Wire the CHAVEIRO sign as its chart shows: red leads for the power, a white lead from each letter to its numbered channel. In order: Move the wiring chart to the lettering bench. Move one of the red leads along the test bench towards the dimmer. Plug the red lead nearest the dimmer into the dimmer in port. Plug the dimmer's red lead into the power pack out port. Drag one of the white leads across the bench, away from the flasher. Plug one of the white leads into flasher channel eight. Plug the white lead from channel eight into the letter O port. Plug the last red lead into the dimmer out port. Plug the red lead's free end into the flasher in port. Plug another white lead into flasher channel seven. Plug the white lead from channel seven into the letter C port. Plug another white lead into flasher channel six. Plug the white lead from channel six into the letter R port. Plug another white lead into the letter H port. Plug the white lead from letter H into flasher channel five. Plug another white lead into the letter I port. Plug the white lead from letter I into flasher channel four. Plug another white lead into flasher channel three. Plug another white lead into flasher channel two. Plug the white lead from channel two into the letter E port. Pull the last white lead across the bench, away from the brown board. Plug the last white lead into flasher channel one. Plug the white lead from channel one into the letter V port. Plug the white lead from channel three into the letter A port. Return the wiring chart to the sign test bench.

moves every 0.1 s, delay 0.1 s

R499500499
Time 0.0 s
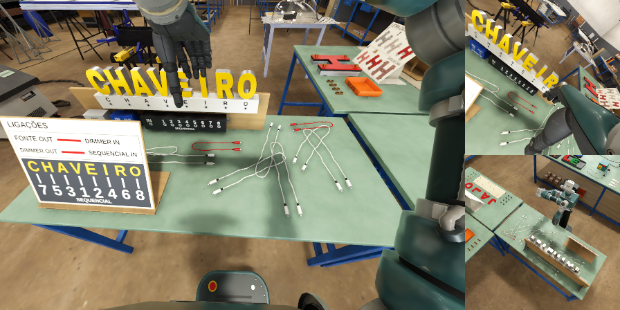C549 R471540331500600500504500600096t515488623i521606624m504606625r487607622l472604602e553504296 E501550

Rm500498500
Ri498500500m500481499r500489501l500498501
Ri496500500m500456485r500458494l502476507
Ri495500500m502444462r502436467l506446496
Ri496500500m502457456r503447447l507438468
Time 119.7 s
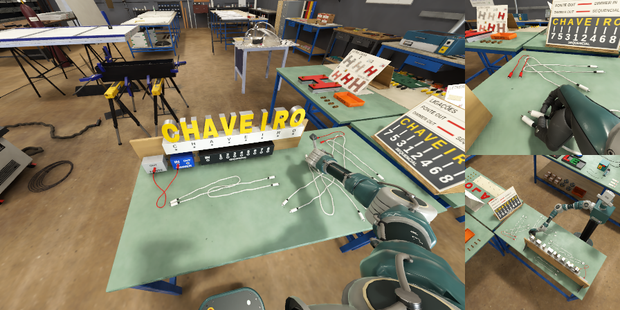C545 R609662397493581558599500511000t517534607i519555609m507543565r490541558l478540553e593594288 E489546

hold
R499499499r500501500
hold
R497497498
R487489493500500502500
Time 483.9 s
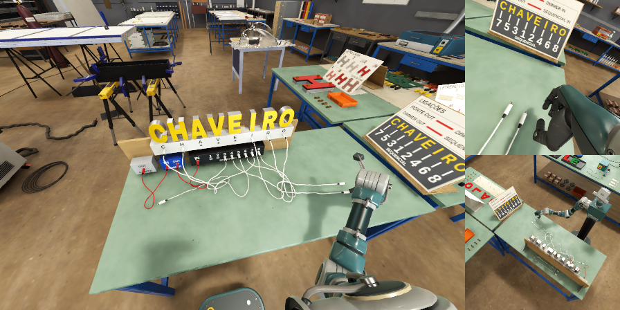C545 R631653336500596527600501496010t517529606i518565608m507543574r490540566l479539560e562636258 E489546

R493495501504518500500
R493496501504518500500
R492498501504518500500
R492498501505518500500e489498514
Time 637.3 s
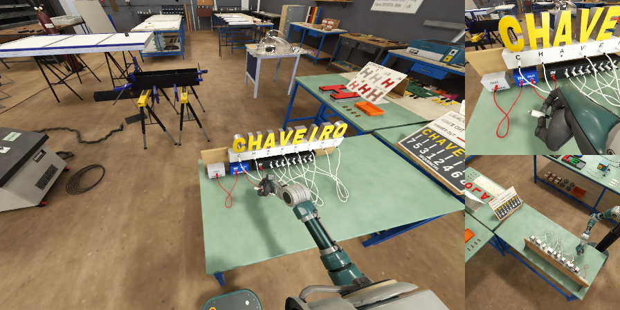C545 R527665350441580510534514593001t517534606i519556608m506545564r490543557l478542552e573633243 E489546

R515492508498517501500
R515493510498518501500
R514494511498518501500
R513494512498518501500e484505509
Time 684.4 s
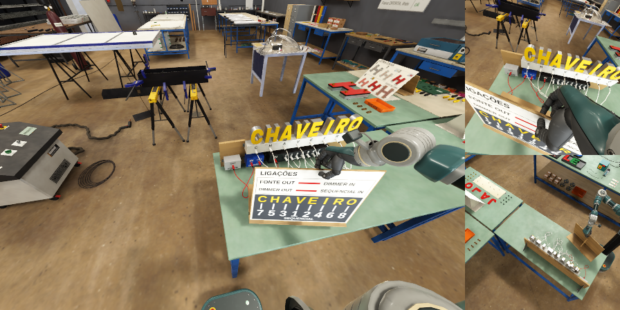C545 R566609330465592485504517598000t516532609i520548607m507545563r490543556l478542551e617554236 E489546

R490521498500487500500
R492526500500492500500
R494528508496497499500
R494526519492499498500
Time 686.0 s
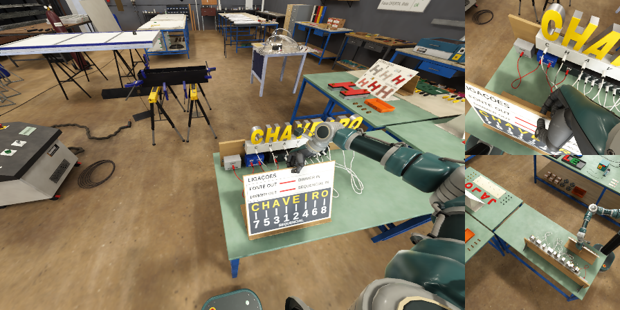C545 R558636353474581447485551585000t516532609i520547606m507545563r490543556l478542551e606566282 E489546

Rt500505498i501494495
Rt500499500i500501500
Rt500499500i500501501
Rt500498499i500502501
Rt499498499i499503501
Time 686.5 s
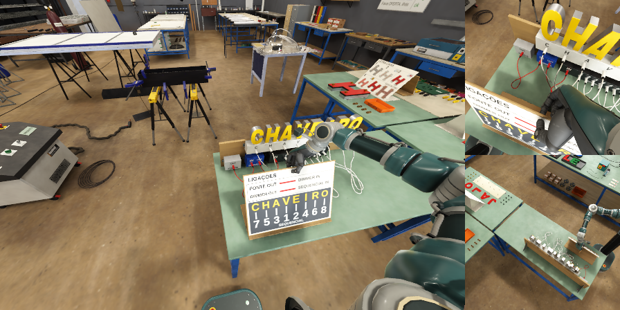C545 R559637353474581447485550585002t517530609i520548606m507545563r490543556l478542551e606566283 E489546

Rt500495500i499507501m500499502r500499502l500499501
Rt499492499i497516501m500499505l500500503
Rt500492499m500499507r500498506l501498505
Rt500495497m500500506r500499504l500499503
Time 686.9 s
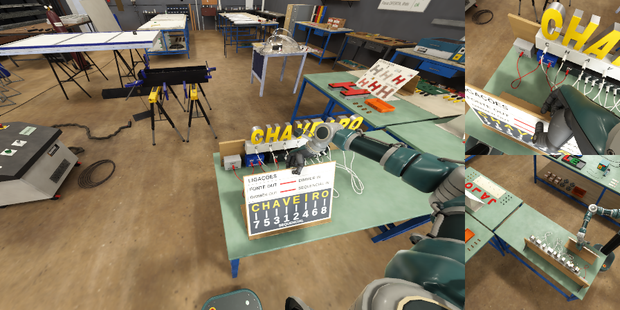C545 R558637353474581447485551585014t517523609i518559608m507544566r490542557l478541553e605566282 E489546

Rt501502498m500500506l501497504
Rt500506499i500501500r500498505
Rt500507500r500498506l501499503
R499499497t500506500m499500501r500499506
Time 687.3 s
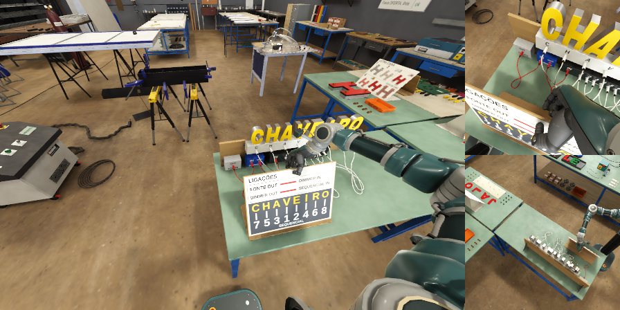C545 R559637352474581447485551585016t517523607i517565608m507544573r490540563l479538557e606566282 E489546

R499498499t501505498r500501505
R501493503t501505498m500500501l500501501
R503486507m500500501l500501501
R504482511t500504499r500500499e496494508
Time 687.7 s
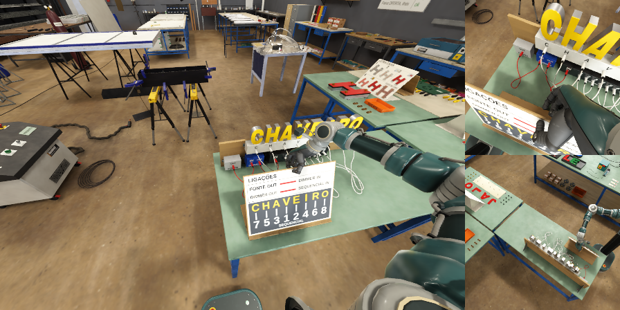C545 R559636353474581447485551585012t518527606i518565608m506544574r490540569l479539559e606566282 E489546

R505481512t500504500r500500498
R504481512
R504482510t500500501r500500498
R504483508
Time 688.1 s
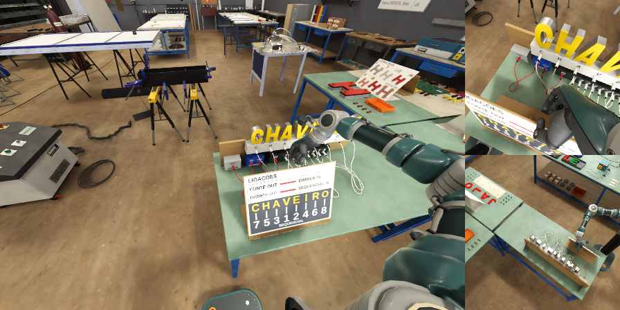C545 R562628359474581447485551585008t518531606i518565608m506544574r490540567l479540560e604564284 E489546

R503486506t500498500
R501491504
hold
hold
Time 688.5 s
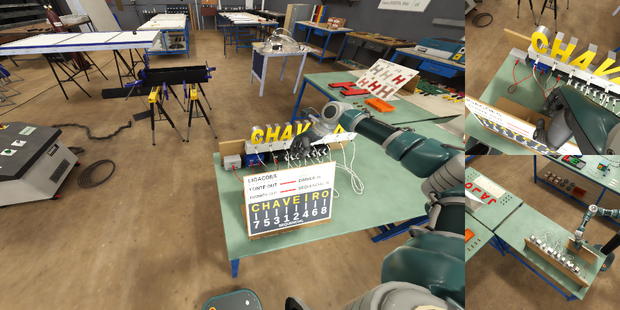C545 R563623362474581447485551585010t518529606i518565608m506544574r490540566l479540560e603563286 E489546

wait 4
R500500497
hold
hold
hold
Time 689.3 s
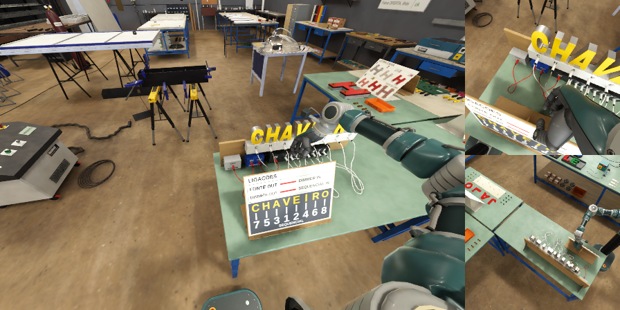C545 R563623361474581447485551585010t518529606i518565608m506544574r490540566l479540560e603563286 E489546

R499485498t500497500i500503500
R499470496t499491502i499508500
R500462492t497488502i498513500
R501461487t498487503i498512503
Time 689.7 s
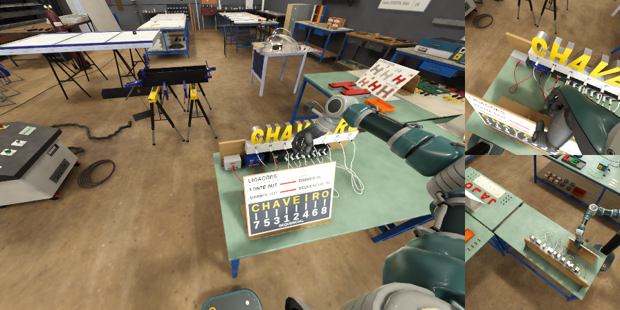C545 R563615360474581447485551585018t517524607i517570608m506544574r490540566l479540560e604562285 E489546

R502460484
R502462482
R502465481i500501500
R502468480
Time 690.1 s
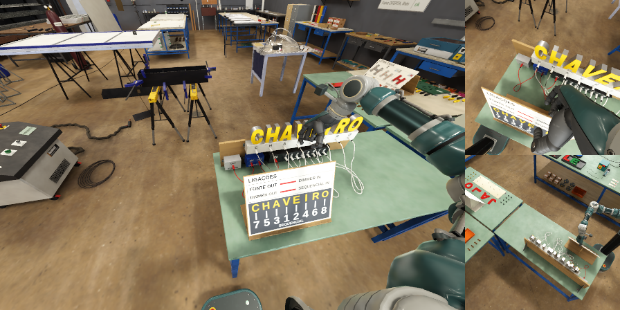C545 R565599354474581448485550585033t516514609i515580611m506544574r490540566l479540560e607558281 E489546

R502473480
R502479482
R501487489
R500495495
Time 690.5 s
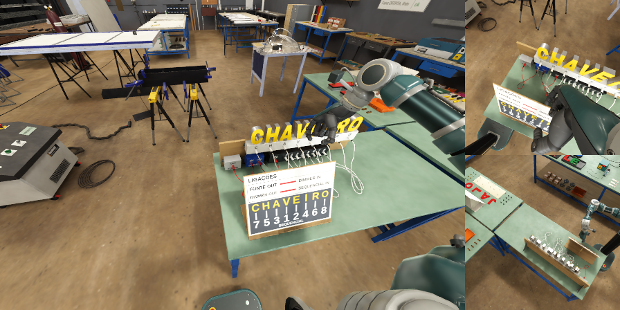C545 R566589347474581448485550585033t516514609i515580610m506544574r490540566l479540560e609556275 E489546

hold
hold
hold
hold
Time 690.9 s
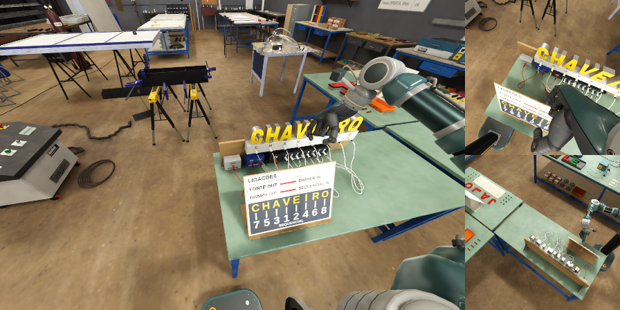C545 R566588347474581447485551585033t516514609i515580610m506544574r490540566l479540560e609556275 E489546

hold
hold
hold
hold
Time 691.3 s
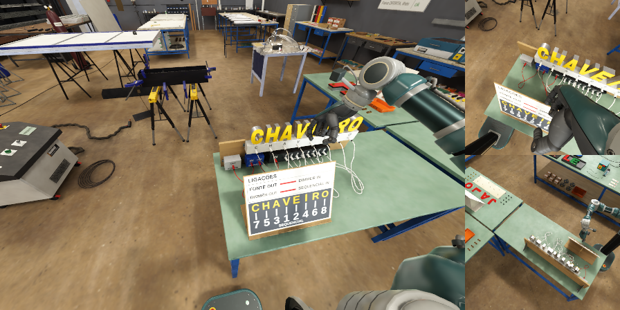C545 R566588347474581447485551585033t516514609i515580610m506544574r490540566l479540560e609556275 E489546

hold
hold
hold
hold
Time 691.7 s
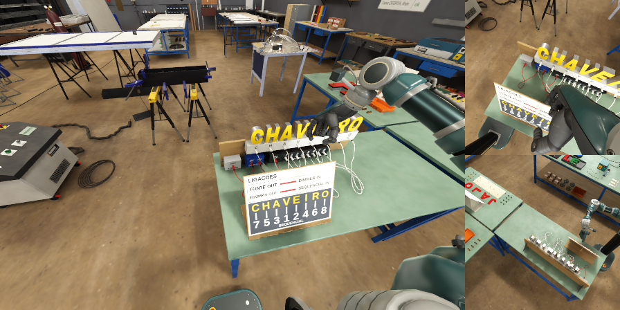C545 R566588347474581447485551585033t516514609i515580610m506544574r490540566l479540560e609556275 E489546

done
